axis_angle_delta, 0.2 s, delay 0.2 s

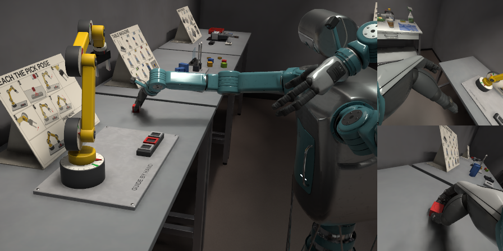R 741 -477 25, 45 -10 -89, -5 -100 9, 24, tips 15 26 124, 21 64 125, 4 65 124. L 318 301 334, 67 -42 -61, -38 -90 19, 96, tips 15 12 123, 21 -106 124, 4 -106 125. Base. Camera 547 1169 595, -2 -93 -37, -100 0 5

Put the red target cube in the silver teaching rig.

right position: -0.1 0.6 2.4; rotation: -0.01 0.02 1.00 1.5; gripper: 0.9; thumb: 0.3 2.7 -1.0; index: -0.1 -1.9 -0.7; middle: 0.1 -1.0 -0.3
base: 0.0 0.0 0.0
